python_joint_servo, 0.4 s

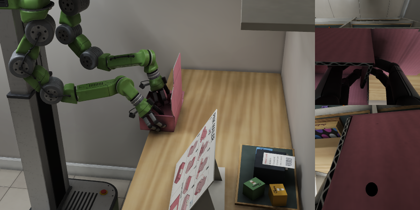R joints -18 -35 59 72 0 -66 -46, 545 -114 886, 68 -5 -73, 6 100 -2, 5, tips 18 -17 144, 18 4 140, -18 5 142, -18 -16 144. L joints -14 -19 52 72 28 -102 -46, 523 107 878, 35 -2 -94, 3 100 -1, 0, tips 18 -1 139, 18 -15 140, -18 -5 141, -18 10 143. Torso joints 764. Base. Camera 863 -1796 1931, -17 86 -48, 98 18 -3
right.servo_j([-0.313, -0.607, 1.024, 1.251, -0.006, -1.147, -0.810])
right.gripper.move(0.005)
right.move_thumb(0.018, -0.017, 0.144)
right.move_index(0.018, 0.004, 0.140)
right.move_middle(-0.018, 0.005, 0.142)
right.move_ring(-0.018, -0.016, 0.144)
left.servo_j([-0.237, -0.335, 0.900, 1.262, 0.488, -1.780, -0.810])
left.gripper.move(0.000)
left.move_thumb(0.018, -0.001, 0.139)
left.move_index(0.018, -0.015, 0.140)
left.move_middle(-0.018, -0.005, 0.141)
left.move_ring(-0.018, 0.010, 0.143)
torso.move(0.764)
base.move(0.000, 0.000, 0.000)

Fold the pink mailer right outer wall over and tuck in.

right.servo_j([-0.291, -0.600, 0.974, 1.234, -0.002, -1.039, -0.876])
right.gripper.move(0.012)
right.move_index(0.018, 0.011, 0.143)
right.move_middle(-0.018, 0.006, 0.142)
right.move_ring(-0.018, -0.010, 0.142)
left.servo_j([-0.243, -0.332, 0.876, 1.258, 0.460, -1.741, -0.820])
left.move_thumb(0.018, -0.006, 0.138)
left.move_index(0.018, -0.009, 0.141)
left.move_middle(-0.018, 0.005, 0.136)
left.move_ring(-0.018, -0.002, 0.138)
torso.move(0.762)
